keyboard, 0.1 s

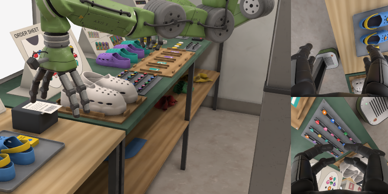R 34 469 1812, -18 98 -9, 46 0 -89, 22, tips 18 -20 131, 18 18 131, -18 18 131, -18 -18 131. L -201 399 971, 0 100 0, -83 0 56, 126, tips 18 74 147, 18 -74 147, -18 -74 147, -18 74 147. Base. Camera 626, 2 36 93, 100 -4 0

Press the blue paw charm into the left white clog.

R> d1 f4 w3 q2 x7 thumb 0 4 -1 index 0 -5 -2 middle 0 -5 -2 ring 0 5 -2
